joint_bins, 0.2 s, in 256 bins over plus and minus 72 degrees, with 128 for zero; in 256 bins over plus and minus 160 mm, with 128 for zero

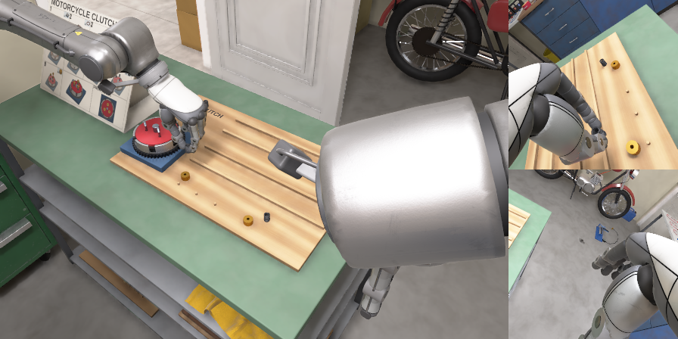R joints 82 94 -57 115 -93 75 -135, 535 -318 304, 0 0 -100, 100 0 0, 104, tips 9 -10 133, 25 112 135, 7 113 135, -11 113 131. L joints 77 75 -83 123 90 -38 -2, 579 189 100, 1 0 -100, -41 91 -1, 1, tips 16 -37 134, 17 -61 135, 7 -49 67, -11 -47 60. Torso joints 586. Camera 283 -391 659, 45 55 -71, 76 -65 -2

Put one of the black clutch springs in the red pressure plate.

128 128 128 128 128 128 128 255 128 128 128 128 128 128 128 128 128 128 128 128 127 135 134 120 152 120 100 0 128 128 128 128 128 128 128 128 128 128 128 128 128
